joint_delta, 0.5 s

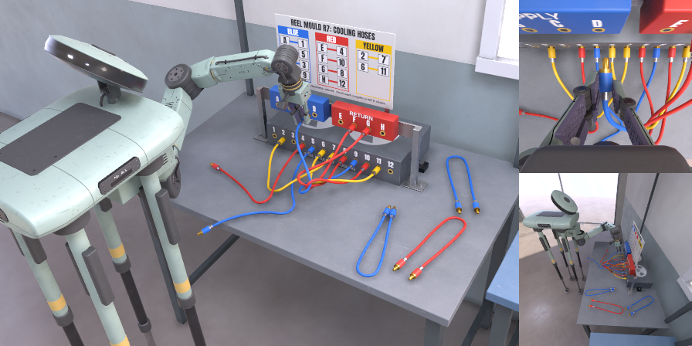R joints -31 110 71 102 -98 -99 -74, 703 -191 227, 28 -1 -96, -1 -100 1, 16. Torso joints 615. Base. Camera -596 -1095 1210, 61 52 -60, 59 -80 -11

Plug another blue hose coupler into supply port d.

R495476525489531517526484 B500500500
